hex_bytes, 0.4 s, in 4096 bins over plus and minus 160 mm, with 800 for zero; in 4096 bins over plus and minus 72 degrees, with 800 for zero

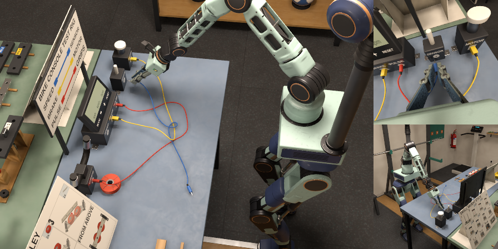R -270 1456 1288, -66 75 9, 15 1 99, 10. Base. Camera 1523, -3 81 58, 100 4 0

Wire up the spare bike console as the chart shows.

85885A8B3800800800FF3800800800
